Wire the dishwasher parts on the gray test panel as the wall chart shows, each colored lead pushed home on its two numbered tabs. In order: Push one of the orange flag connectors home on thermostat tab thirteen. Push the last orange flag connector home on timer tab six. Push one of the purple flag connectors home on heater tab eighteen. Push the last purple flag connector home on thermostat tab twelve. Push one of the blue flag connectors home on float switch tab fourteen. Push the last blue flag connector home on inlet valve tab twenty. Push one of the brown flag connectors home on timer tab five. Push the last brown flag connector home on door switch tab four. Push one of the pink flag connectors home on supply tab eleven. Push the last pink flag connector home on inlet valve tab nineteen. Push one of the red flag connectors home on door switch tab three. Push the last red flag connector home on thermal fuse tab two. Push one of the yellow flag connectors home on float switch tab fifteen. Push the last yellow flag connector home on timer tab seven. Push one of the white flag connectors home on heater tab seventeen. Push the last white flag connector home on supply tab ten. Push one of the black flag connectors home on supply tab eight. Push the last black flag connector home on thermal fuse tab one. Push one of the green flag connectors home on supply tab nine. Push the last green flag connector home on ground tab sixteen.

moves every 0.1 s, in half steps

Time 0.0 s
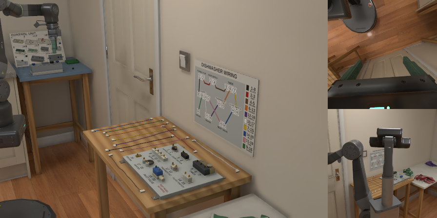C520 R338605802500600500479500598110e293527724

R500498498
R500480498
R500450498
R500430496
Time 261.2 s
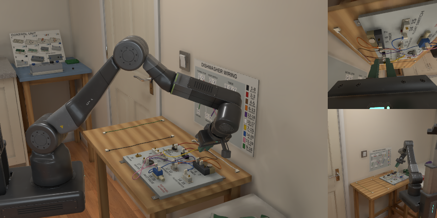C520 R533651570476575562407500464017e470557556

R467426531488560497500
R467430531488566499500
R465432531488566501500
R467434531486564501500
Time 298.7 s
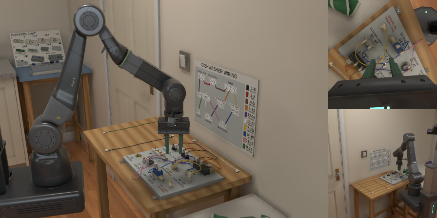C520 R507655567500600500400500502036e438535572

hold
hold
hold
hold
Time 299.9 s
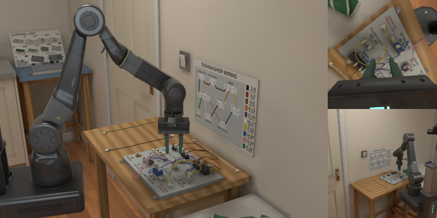C520 R507655567500600500400500502036e438535572

hold
hold
hold
hold
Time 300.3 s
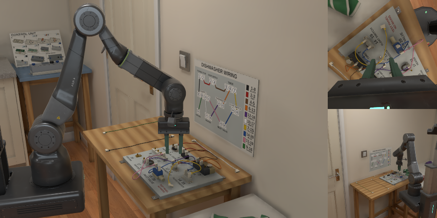C520 R507655567500600500400500502036e438535572

hold
hold
hold
R497500494502512500489
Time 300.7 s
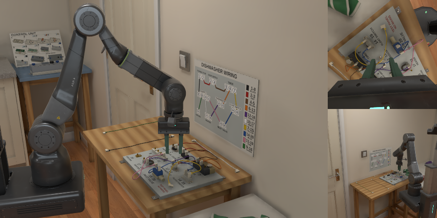C520 R507655567500600500400500502036e438535572

R495504486504524500500
R492506479508536501500
R490508475510548501500
R489510469510558499500
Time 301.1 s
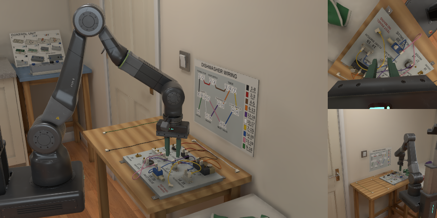C520 R506656563500600504403499523027e438535569

R489510465512562497500
R489510463512564497500
R489510463512566497500
R487510465512566495500
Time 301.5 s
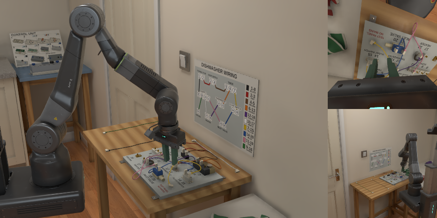C520 R503659555506599513428496570025e437534564

R489510465509566493500
R489510465507564491500
R489512465507562489500
R489522471505552492500
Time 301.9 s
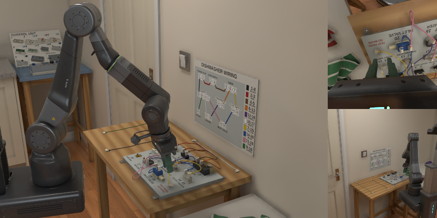C520 R502662548517598514464493593025e435533561

R494532478503540494500
R501536490502524496500
R504532498
R500520502
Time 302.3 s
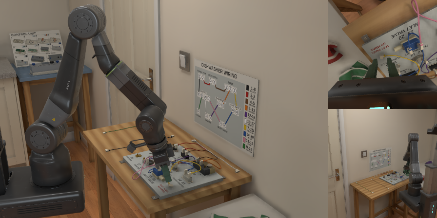C520 R501668544525596511488492599025e439535559

hold
hold
hold
hold
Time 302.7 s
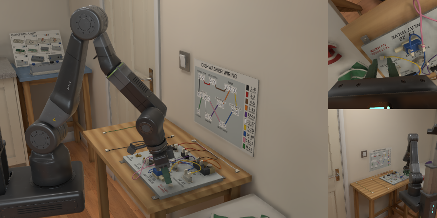C520 R501670544525596511488492599025e440536559

R498510504505500486500
R499520506506502473500
R500520502502502480500
R502514502
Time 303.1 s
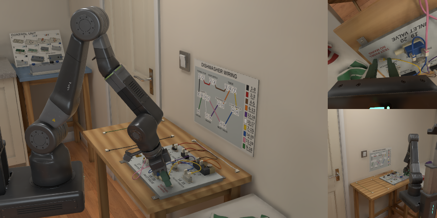C520 R501674545537592513488491599025e441537558

R504510502
R502506502
hold
hold
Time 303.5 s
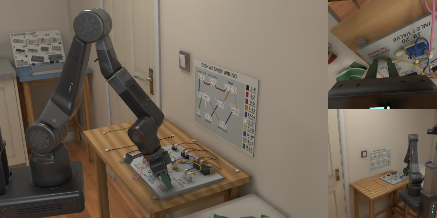C520 R502675545537592513488491599025e443538557

R500498500500500500475
hold
R498500500
hold
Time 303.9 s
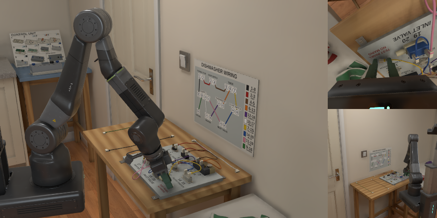C520 R502675545537592513488491599019e443538557

hold
hold
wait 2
R499476506
R499456510
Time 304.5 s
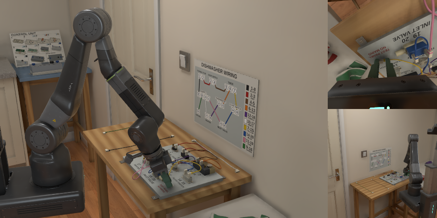C520 R502674545537592513488491599017e442537558

R497446516500504504500
R500446524499506508500
R503442536497510512500
R504438544498514518500
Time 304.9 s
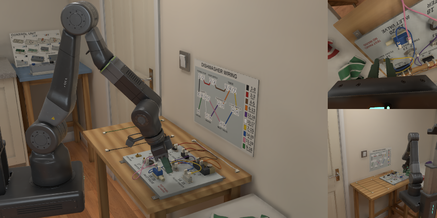C520 R502663549533594511491491599017e431532563

R507428556500518526500
R514414563501524530500
R527402560501526530500
R542398548502528528500
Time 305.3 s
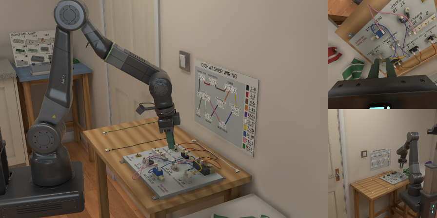C520 R506643563513599506511492599017e425530568

R559400533504528524500
R572404520506528520500
R583410509506528518500
R590420500506530518500
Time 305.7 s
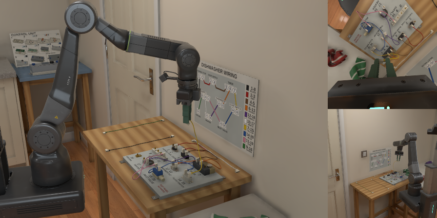C520 R521622568499600507533493594017e434533570

R594456498510536523500
R592500498515542531500
R574556501521544534500
R549598504525542536500
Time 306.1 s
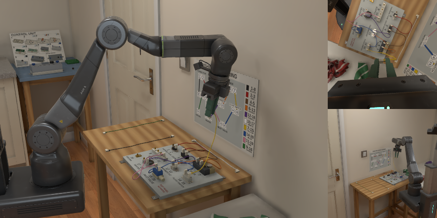C520 R540621568482596519560496580017e460548568

R524618504533540535500
R508618503537538535500
R486604501543534536500
R472592500545528534500
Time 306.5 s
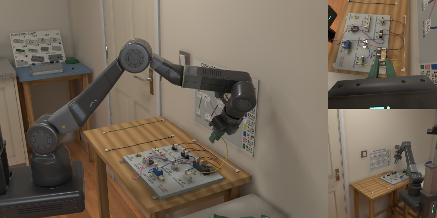C520 R542646569466580550581498559017e477565559

R468580499541522527500
R472570500530516519500
R482554500517508511500
R492540501
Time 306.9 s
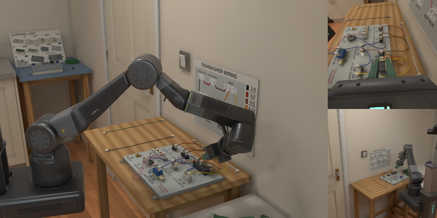C520 R537661568462560570588499548017e483575551

R498520502
hold
hold
R498498500
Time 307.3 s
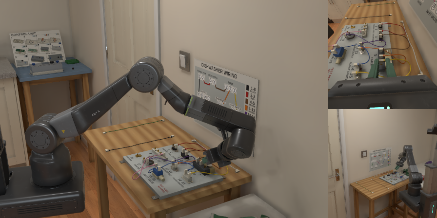C520 R537664568462560571588499548017e484576551

hold
R498504500496502496500
R498510500492502495500
R496512500492502497500
R498512500
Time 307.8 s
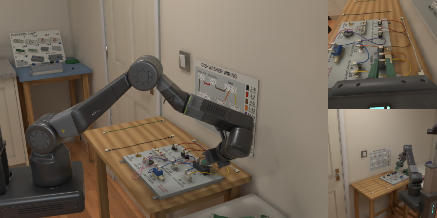C520 R537666568464564568588499547017e484575552

R498512500
R498514502
R498514502
R498514502498500498500
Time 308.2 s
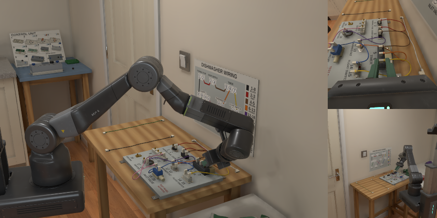C520 R537666568464563569588499547017e484576551

hold
hold
R495504507
R495496507
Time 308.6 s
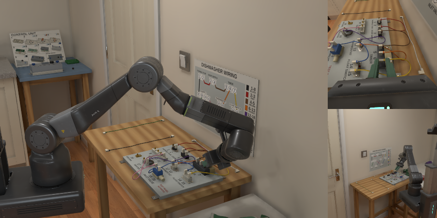C520 R537667567465563569588498547017e484576551

R494494505
hold
R498498498
R500502500
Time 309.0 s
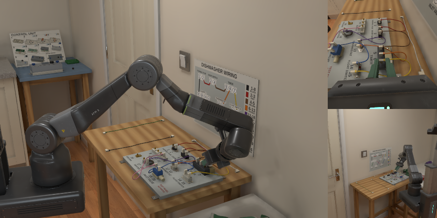C520 R537666568465564568588498547017e483575552

R500504500
R498504502
R498506500
R498510500
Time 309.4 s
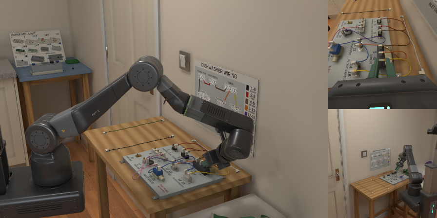C520 R537667568465564569588498547017e484576551

hold
hold
R498502500
R498500500498500498510
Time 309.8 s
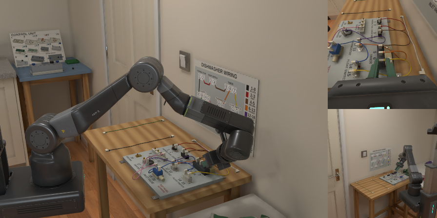C520 R537667568465563569588498547017e484576551

R498498500498500498509
hold
hold
hold
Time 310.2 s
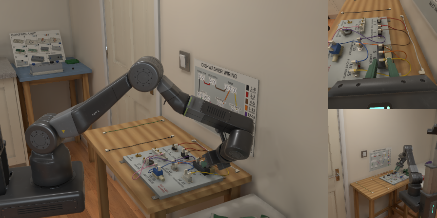C520 R537667568465564568588498547026e484576551

R496498502
R496498502496500498500
R498494502481500490500
R496488502462500481500
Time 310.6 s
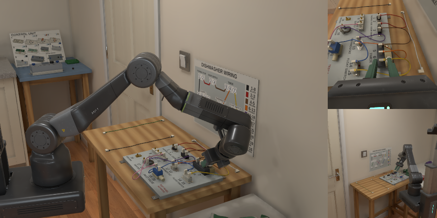C520 R537667568469572562588498547026e482573553

R494484505450500474500
R498486504443500471500
R505494506439500469500
R511498509437500467500
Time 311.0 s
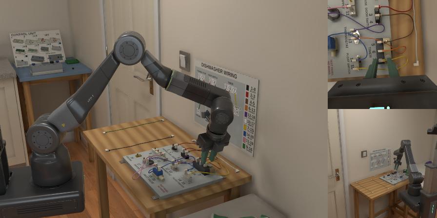C520 R538665569487596526588499547026e471557565

R511500511443500471500
R509500509458500478500
R505506506477502488500
R500510502
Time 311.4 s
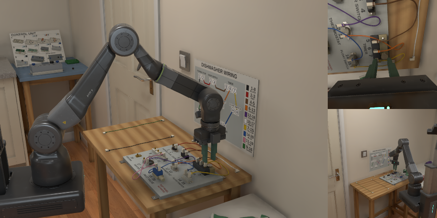C520 R540666570500600500588500547026e464552575

R500512498
R498514498
R498520500
R498524500
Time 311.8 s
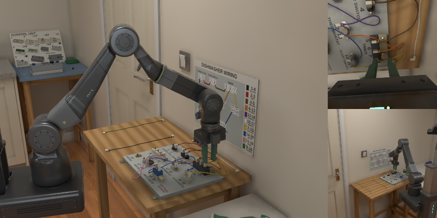C520 R540666570500600500588500547026e465553576

R498524500
hold
hold
hold
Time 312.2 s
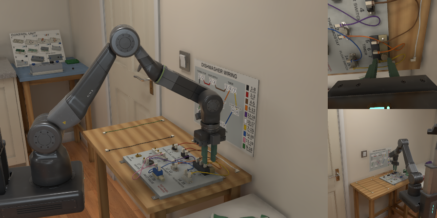C520 R539667570500600500589500547026e466553576

hold
hold
R500518498
R500522498
R500524498
